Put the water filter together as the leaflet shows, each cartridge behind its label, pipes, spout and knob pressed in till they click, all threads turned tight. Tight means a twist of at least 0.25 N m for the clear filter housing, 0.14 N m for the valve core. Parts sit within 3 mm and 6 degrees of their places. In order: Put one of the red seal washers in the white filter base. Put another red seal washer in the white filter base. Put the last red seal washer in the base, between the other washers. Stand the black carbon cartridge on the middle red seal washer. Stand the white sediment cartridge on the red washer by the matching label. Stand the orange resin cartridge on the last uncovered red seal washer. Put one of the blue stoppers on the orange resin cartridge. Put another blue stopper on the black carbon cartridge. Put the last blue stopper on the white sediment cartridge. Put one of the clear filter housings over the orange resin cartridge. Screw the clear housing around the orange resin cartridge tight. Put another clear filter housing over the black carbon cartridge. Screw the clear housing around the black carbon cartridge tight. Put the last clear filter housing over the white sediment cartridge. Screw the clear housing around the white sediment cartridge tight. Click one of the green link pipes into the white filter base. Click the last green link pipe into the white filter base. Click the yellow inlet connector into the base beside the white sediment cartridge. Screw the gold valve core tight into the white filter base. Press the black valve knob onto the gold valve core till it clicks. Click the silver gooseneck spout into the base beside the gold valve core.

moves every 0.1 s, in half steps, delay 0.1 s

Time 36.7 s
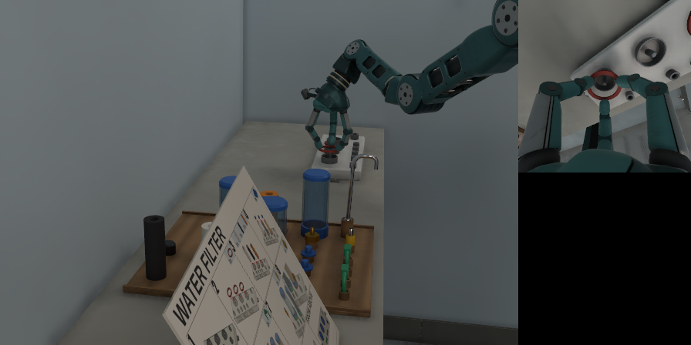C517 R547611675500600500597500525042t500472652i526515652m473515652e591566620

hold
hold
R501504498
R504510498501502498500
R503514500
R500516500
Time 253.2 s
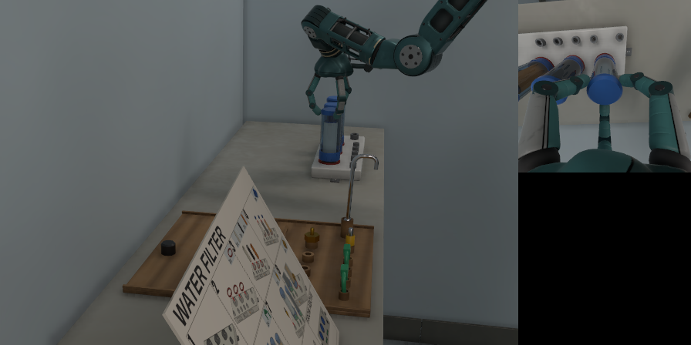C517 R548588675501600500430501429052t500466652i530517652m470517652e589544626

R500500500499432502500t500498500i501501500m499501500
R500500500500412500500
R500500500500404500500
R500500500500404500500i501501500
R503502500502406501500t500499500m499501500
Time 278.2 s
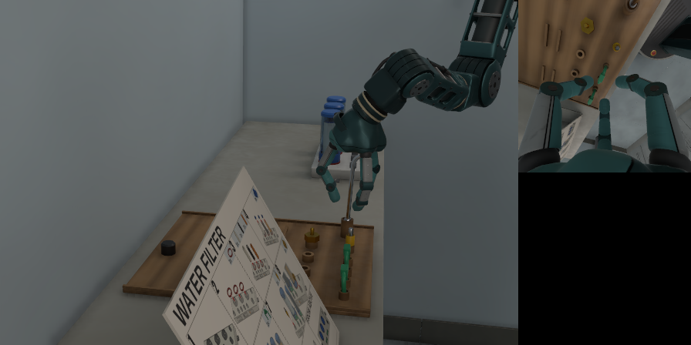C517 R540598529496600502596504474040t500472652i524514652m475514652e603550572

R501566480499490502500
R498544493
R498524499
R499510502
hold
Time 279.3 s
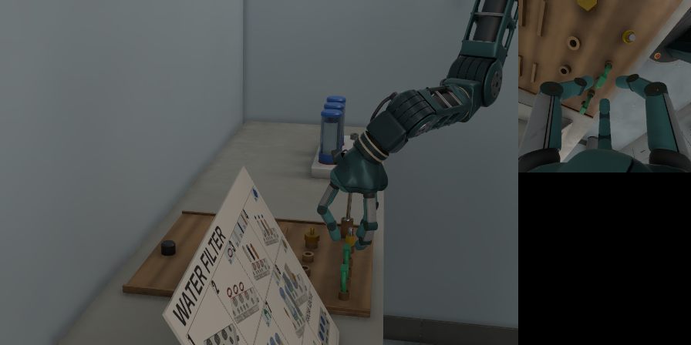C517 R541612524495600501598505481040t500472652i524514652m475514652e603550570

R500526500
R500522500
R500514500
hold
R500502500
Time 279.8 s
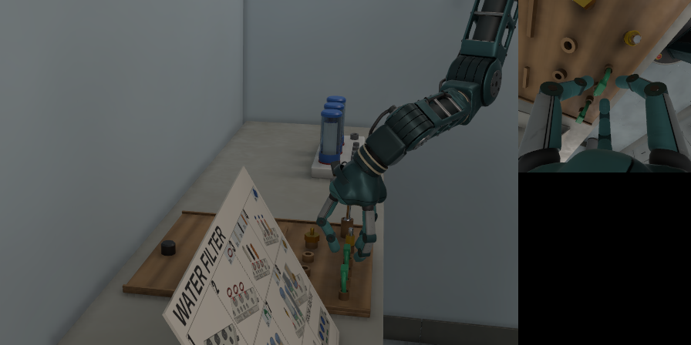C517 R540617524495600501598505480040t500472652i524514652m475514652e603549570

Rt500503500i498499500m502499500
Rt500505500i497498500m504498500
Rt500505500i497498500m504498500
Rt500505500i497498500m504498500
Rt500505500i497498500m504498500
Rt500505500i497498500m504498500
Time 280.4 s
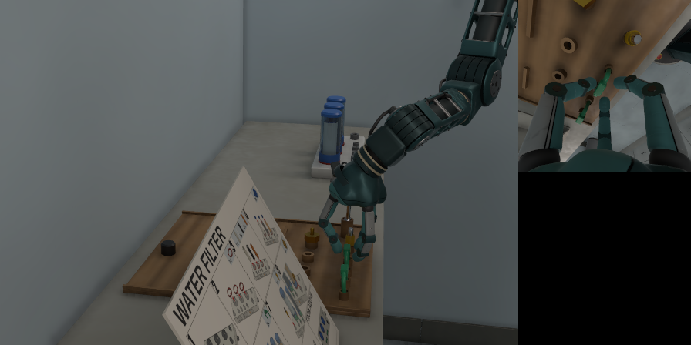C517 R540618524495600501598505480031t500477652i521512652m479512652e603549570

Rt500505500i496498500m504498500
Rt500505500m504497500
Rt500505500i496498500m504497500
Rt500505500i496498500m505497500
Rt500500499i496498500m500500499
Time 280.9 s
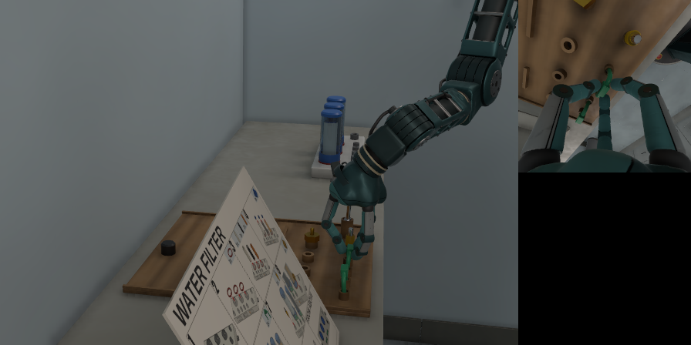C517 R540618524495600501598505480019t500485653i517510652m484509653e603549570

Rt500504498i497498498m505497497
Rt500508496i492495496m510494495
Rt500511495i490494494m513492493
Rm512493494
hold
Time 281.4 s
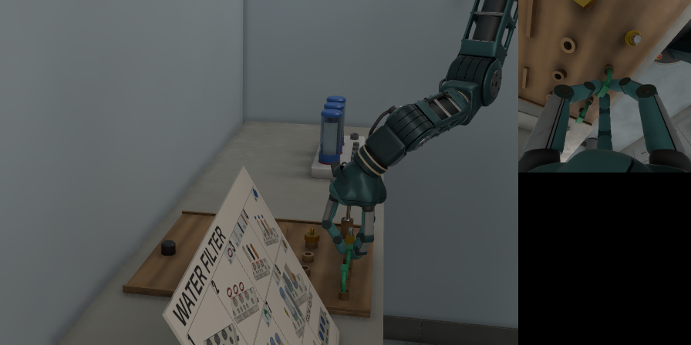C517 R540618524495600501598505480015t500485652i515508652m486508652e603549570

hold
R500496500t500511495i490494495m512493494
R500492500i490494494
R502490501i489493494m512492493
R502488501t500512494m513492493
R500488500i489493494m513492493
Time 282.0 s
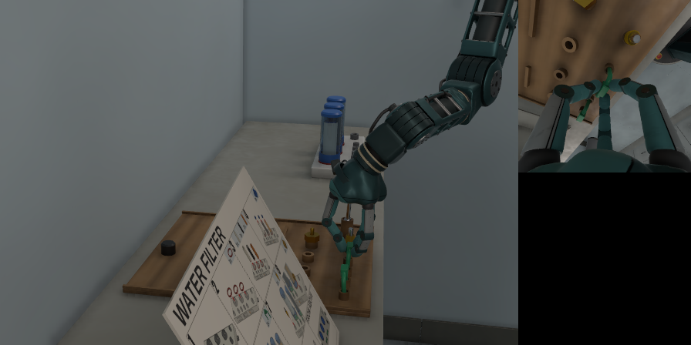C517 R540616524495600501598505480015t500486652i514508651m486508652e603549570

R500488500
R500490500
R499494502
hold
R500498500
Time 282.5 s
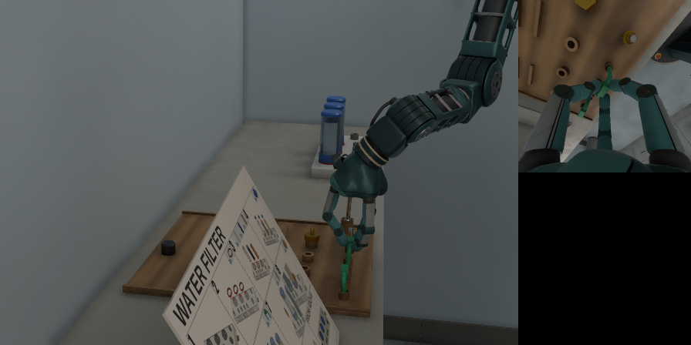C517 R541614524495600501598505480014t500486652i514508651m486508652e603550570

Ri489493494m512491493
Ri489493494m512491493
Rt500515493i486491492m515489491
Rt500523487i476485483m525484482
Rt500527483i471482478m530481476
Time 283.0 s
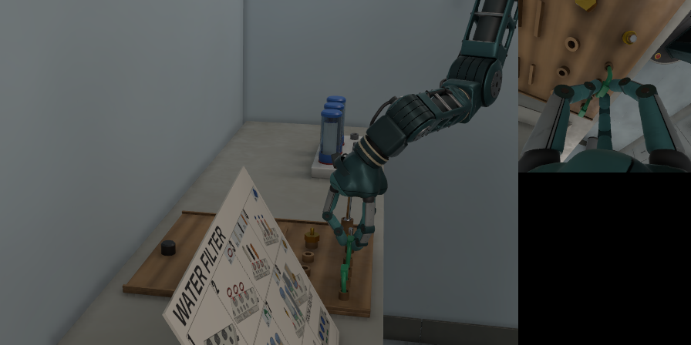C517 R541613524495600501598505480014t500486652i514508651m486508652e603550570

Ri472482478m530481476
Ri473483479m529481477
Rt500528482i474483479m528482477
Ri478486483m526482479
R499498502i479486483m526482479
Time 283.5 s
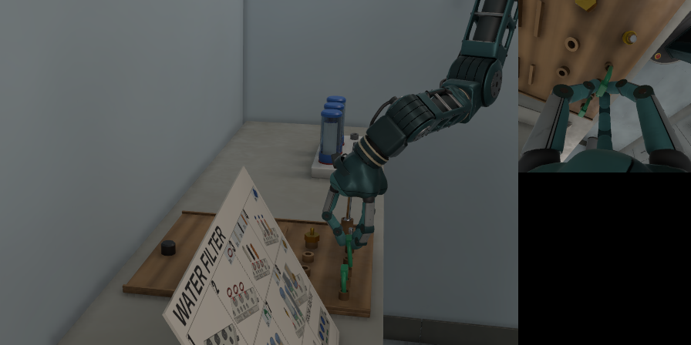C517 R541613524495600501598505480009t500484653i509505649m489506651e603550570

R496488505500502500500i479486483m525482479
R494478511500510500500i480485483m525482479
R486476520498524499500i480485483m525481479
R478476533498536499500i480485483m525481479
R470478545500548500500t500530481i480485484m524481479
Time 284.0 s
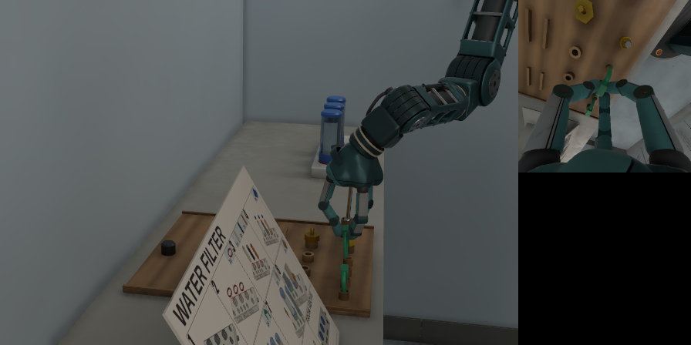C517 R538609528496600501595504469009t500484653i509505649m489506651e602549570

R464482553499556502500i481484484m524480480
R463488558499562502500i481484484m524480480
R463490560500564500500i481484484m524480479
R465494562500564500500i481484484m524479479
R465494562499564502500i482484485m523479480
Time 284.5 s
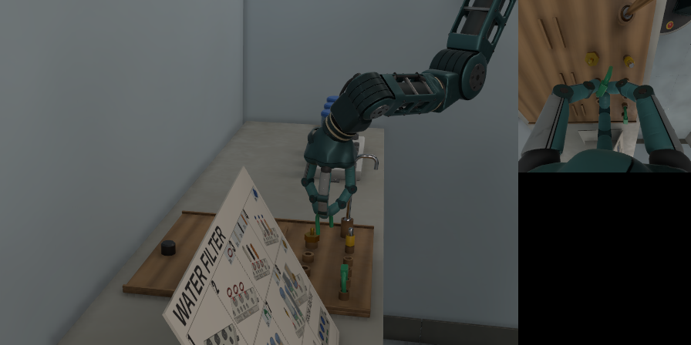C517 R529605542496600502565504424009t500484653i509505649m489506651e594546570

R466498560499564502500t500530480i482484485m523479480
R467500561500564503500i482484485m523479480
R469502563499564504500i483484485m523479480
R472504562499564504500i483484486m523479480
R475506562499562504500i483484486m522479480
